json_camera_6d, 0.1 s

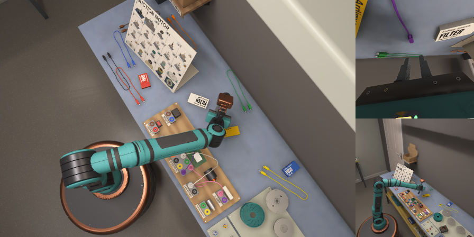R 220 -52 1240, 28 -57 78, -94 -34 9, 24. Base. Camera 1268, -1 -23 -97
{"arm": {"position": [0.220, -0.052, 1.240], "rotation": [-0.214, 0.752, 0.623, -0.937, -0.339, 0.087], "gripper": 0.024}, "base": [0.000, 0.000, 0.000]}

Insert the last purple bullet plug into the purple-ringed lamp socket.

{"arm": {"position": [0.219, -0.049, 1.249], "rotation": [-0.214, 0.752, 0.623, -0.937, -0.339, 0.087], "gripper": 0.024}, "base": [0.000, 0.000, 0.000]}
